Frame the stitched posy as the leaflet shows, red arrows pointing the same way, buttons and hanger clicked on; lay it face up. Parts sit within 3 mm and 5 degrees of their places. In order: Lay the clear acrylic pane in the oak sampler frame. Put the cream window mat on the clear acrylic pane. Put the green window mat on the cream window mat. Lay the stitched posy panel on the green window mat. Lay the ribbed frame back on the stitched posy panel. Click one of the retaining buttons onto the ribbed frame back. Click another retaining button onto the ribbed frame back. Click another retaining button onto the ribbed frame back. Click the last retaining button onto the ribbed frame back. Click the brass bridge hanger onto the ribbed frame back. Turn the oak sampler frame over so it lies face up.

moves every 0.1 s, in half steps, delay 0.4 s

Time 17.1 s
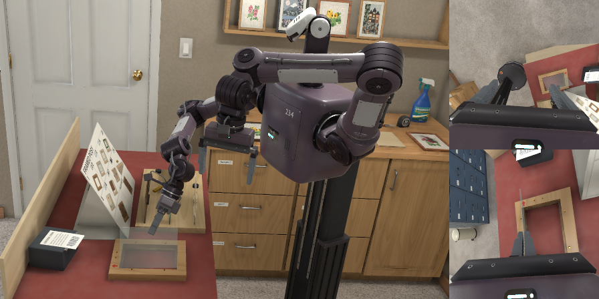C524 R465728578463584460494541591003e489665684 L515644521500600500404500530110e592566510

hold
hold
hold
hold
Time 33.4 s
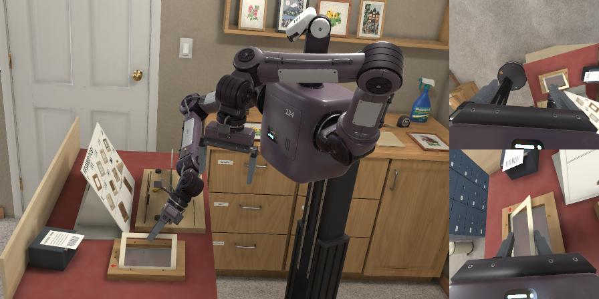C524 R463739588446575463494541591042e490661691 L515643521500600500404500530110e592566510

R502512511
R503504516
R500500517
R501500515
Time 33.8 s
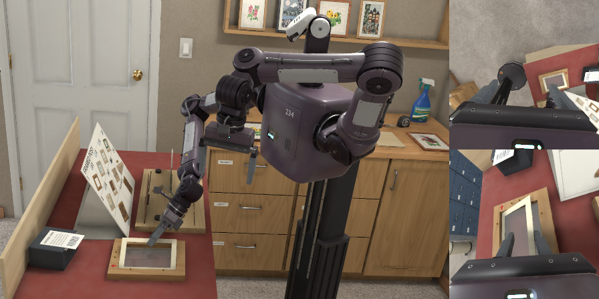C524 R463746590446575463494541591042e491662691 L515644521500600500404500530110e592566510

hold
R503498503
R502498501
hold
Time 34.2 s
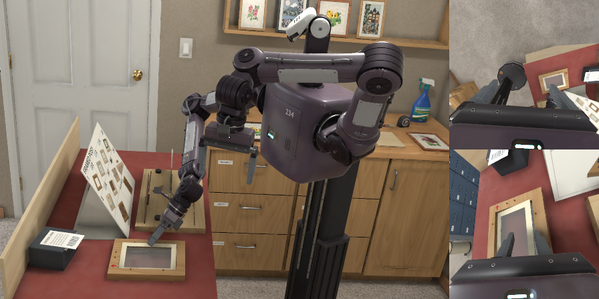C524 R462747594446575463494541591042e492662693 L515644521500600500404500530110e592566510

R502496501500500500496
R503486503501494503500
R504474508502486505500
R505458521504474506500
R509442535508462507500
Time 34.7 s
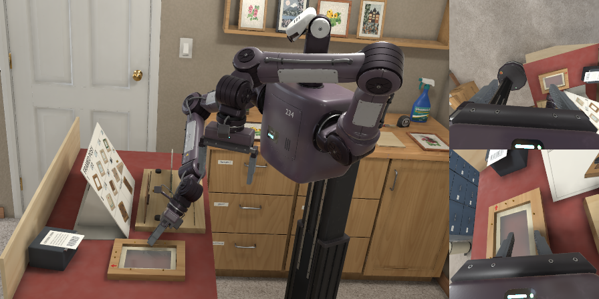C524 R463747594446575463494541591042e492661694 L515644521500600500404500530110e592566510

R510440550509456510500
R510444561509452512500
R514452569509452512500
R513456572509452512500
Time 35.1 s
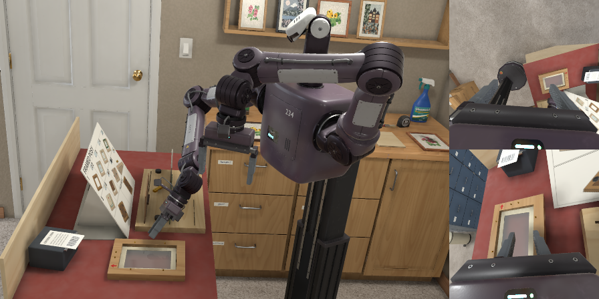C524 R463740598449574457479538590038e493656698 L515644521500600500404500530110e592566510

R514462575509452510500
R515466577509452510500
R514470579509452510500
R516472582509452510500e558452523
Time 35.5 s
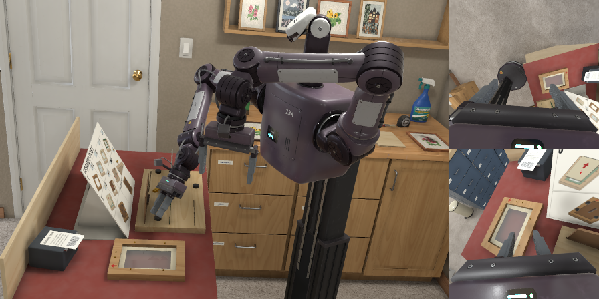C524 R465729612460574446445528579038e501638712 L515643521500600500404500530110e592566510

R516476582511452512500e552458516
R515480584509452512500
R518486587509452510500
R517490584509454510500
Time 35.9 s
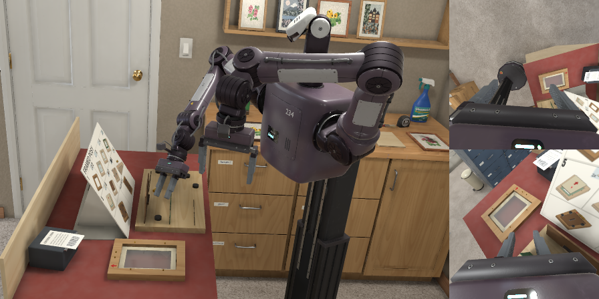C524 R468722629476576439418518555038e514622721 L515644521500600500404500530110e592566510

R516500576509456510500
R515510565509458510500
R513516543506468506500
R509516522505480504500
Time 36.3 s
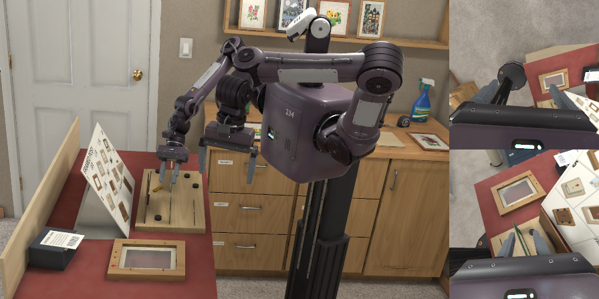C524 R471718648492578439403507523038e524613723 L515643521500600500404500530110e592566510

R506508506503490503500
hold
hold
hold
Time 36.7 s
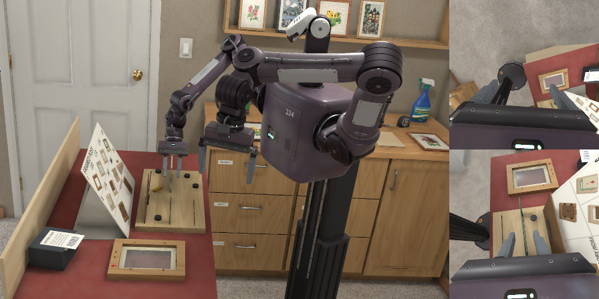C524 R473720660503581442400501496038e524610722 L515643521500600500404500530110e592566510

hold
hold
R503510492
R503520484
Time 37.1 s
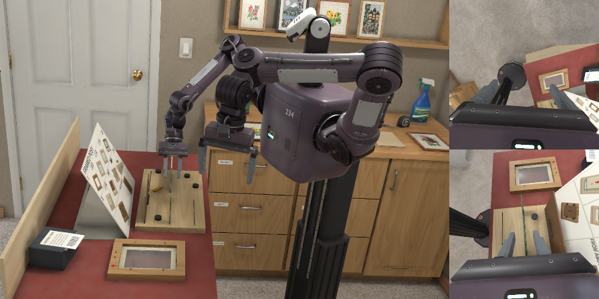C524 R474721661504582443400500493038e523610722 L515644521500600500404500530110e592566510

R504530476
R506536472500500500462
R506530477
R505518487
R502508494
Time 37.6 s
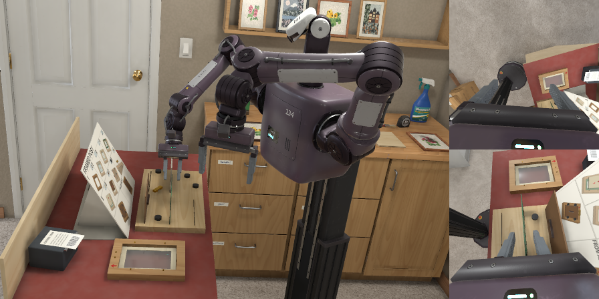C524 R474723660504582443400500493038e522612722 L515643521500600500404500530110e592566510

R503500497
hold
hold
hold
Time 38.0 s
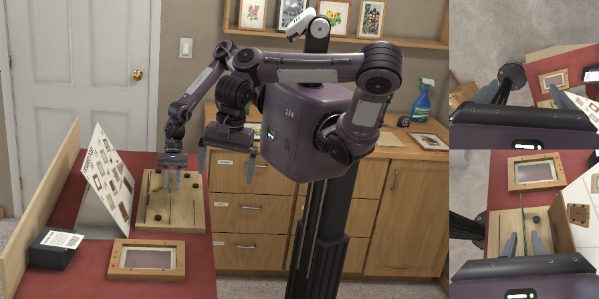C524 R474730655504582443400500493023e517616721 L515644521500600500404500530110e592566510

hold
hold
hold
R505498498
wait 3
R503488499
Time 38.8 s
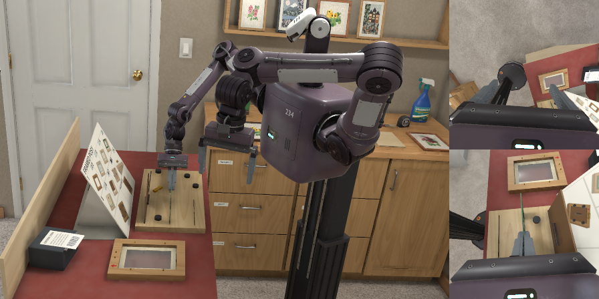C524 R474730654504582443400500493001e517617721 L515644521500600500404500530110e592566510

R503476497500502500500
R501462490498506499500
R500454481497512497500
R498456463496522494500
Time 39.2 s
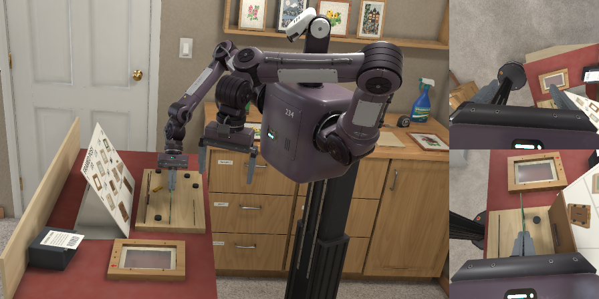C524 R474730654504582443400500493001e517616721 L515644521500600500404500530110e592566510

R496468450494530494500
R493480440492532493500
R492486438492534493500
R493488436493536491500
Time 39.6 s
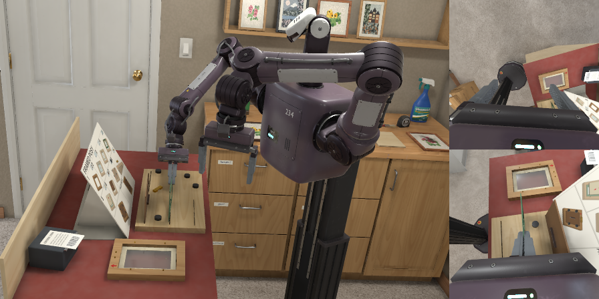C524 R474722651501581442400501500001e521613722 L515643521500600500404500530110e592566510

R494490434493536491500
R494490434494534494500
R495492437494534494500
R495494437492536493500
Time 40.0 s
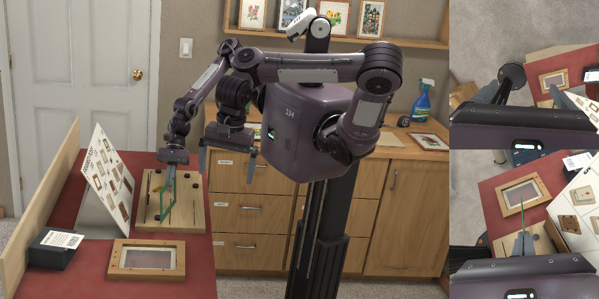C524 R472718638491578438403508525001e521614722 L515644521500600500404500530110e592566510

R495494437492536493500
R495496437494534494500
R493496436494534494500
R492498438492534493500
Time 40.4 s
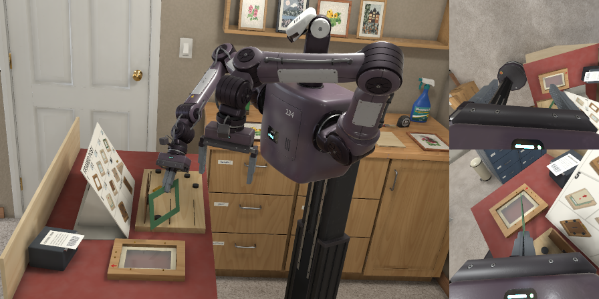C524 R470716624479576439414516549001e516619721 L515643521500600500404500530110e592566510

R495498437492536493500
R494500439494536492500
R494502439494534492500e444552448
R494504439494534494500
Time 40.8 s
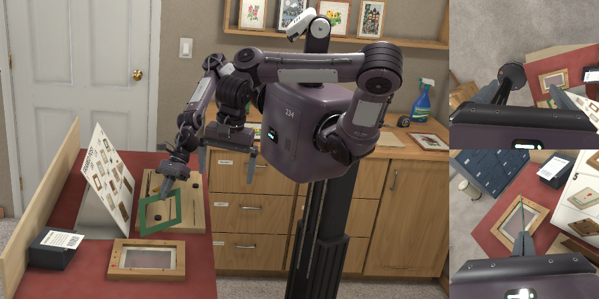C524 R468716610467574442431523569001e508628718 L515643521500600500404500530110e592566510

R494506439494534494500
R497512442492534493500
R497514444492536493500
R496522450494534492500
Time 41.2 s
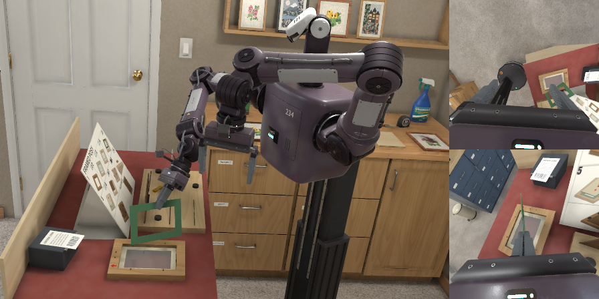C524 R466716596457574448454531583001e497640709 L515643521500600500404500530110e592566510

R498526457494530494500
R499522472495522496500
R502516488497514497500
R503508497
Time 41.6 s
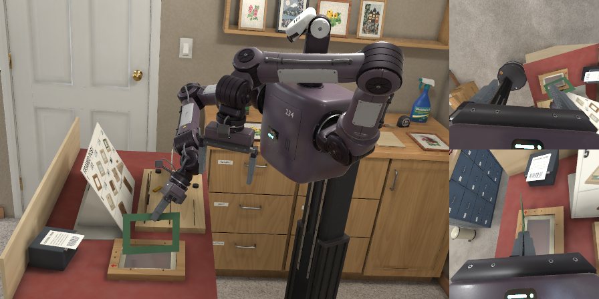C524 R465719585449574456476537590001e488652694 L515644521500600500404500530110e592566510

R502502501500502500500
R502500501
hold
hold
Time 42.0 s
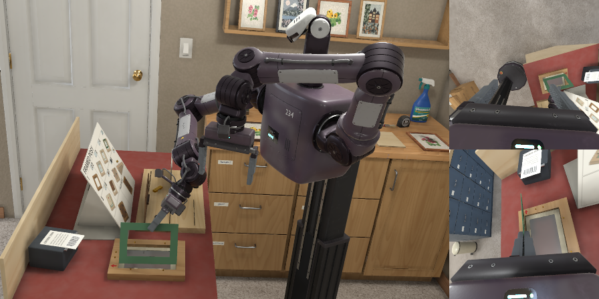C524 R464724578445575463494541591001e486660684 L515644521500600500404500530110e592566510

R502498501
hold
hold
hold
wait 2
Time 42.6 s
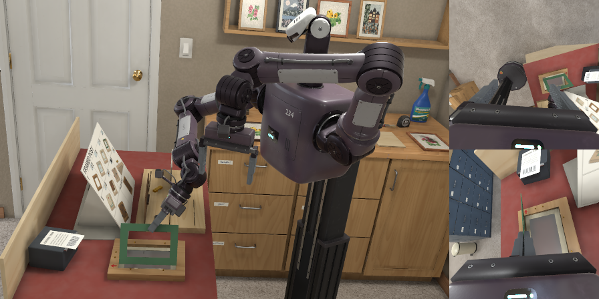C524 R464724578445575463494541591001e486661683 L515644521500600500404500530110e592566510

R501504503501500496500
R499512502500498494500
R500514500
R499512502501500498500
R498506499
R498502499
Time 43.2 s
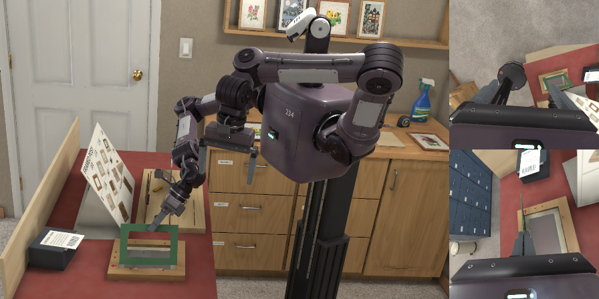C524 R464725578447576463495540591001e486661683 L515644521500600500404500530110e592566510

R503504499499500504500
R506508500499500508500
R506506500
hold
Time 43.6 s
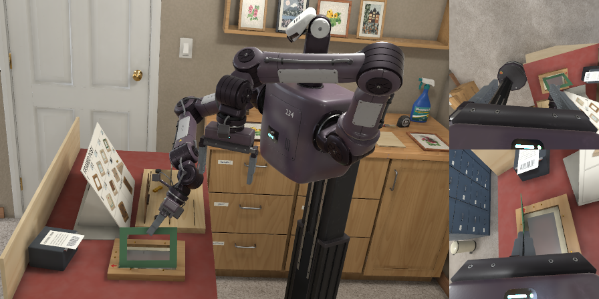C524 R463728578448577463495540591001e486662683 L515644521500600500404500530110e592566510

hold
R504506499
R504504499
R504494499
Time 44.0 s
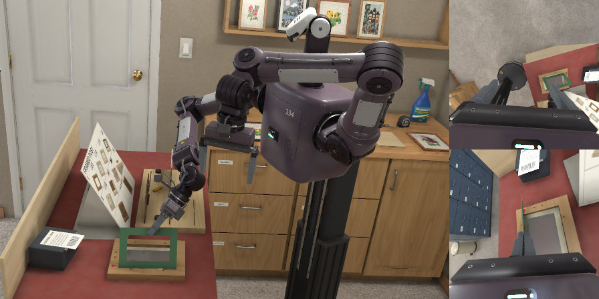C524 R464728578445575463494541591001e486661683 L515643521500600500404500530110e592566510

R504484499
R500482500501500498500
R497492501499500496500
R499504504
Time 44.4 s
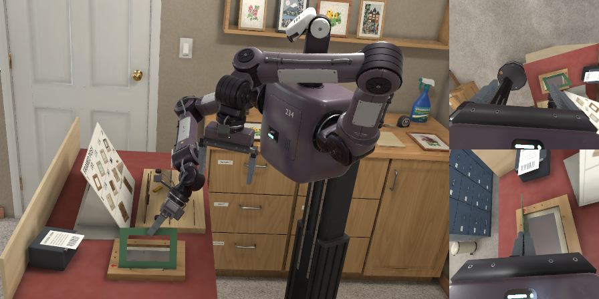C524 R464728578446575462494541591001e486661684 L515644521500600500404500530110e592566510

R499510502501500498500
R497506501
R498502499
R503504499501500504500e494494494
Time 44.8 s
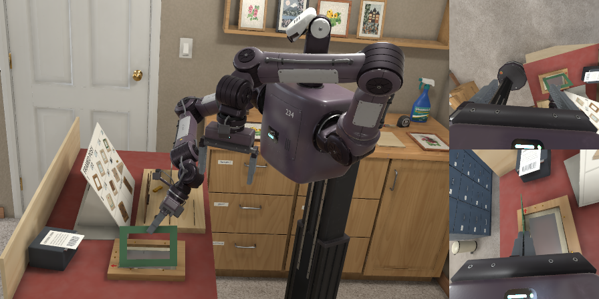C524 R463726578447576463495541591001e486662684 L515644521500600500404500530110e592566510

R507508498499500508500
R506506502
hold
R502498501
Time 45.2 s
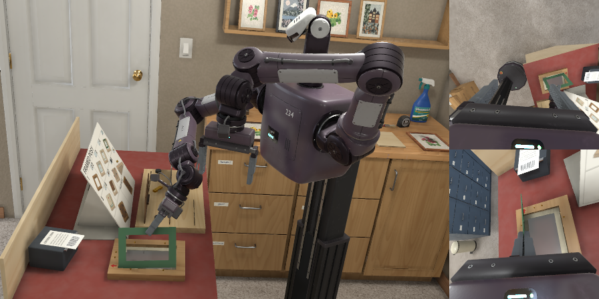C524 R463728578448577463495541591001e486662684 L515644521500600500404500530110e592566510

hold
hold
R503504499
R503506497500500500540
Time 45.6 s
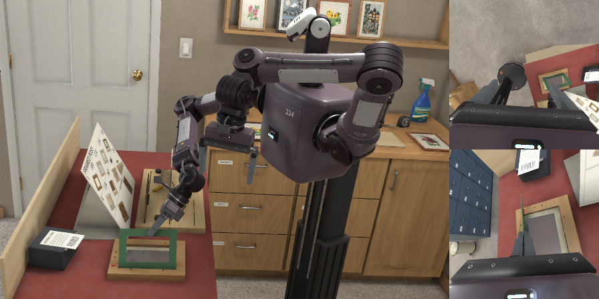C524 R463729578445575463494541591001e486661683 L515644521500600500404500530110e592566510

R503504499500500500540
R503502499500500500540
R502500501500500500540
R502500501500500500540
R502500501500500500531
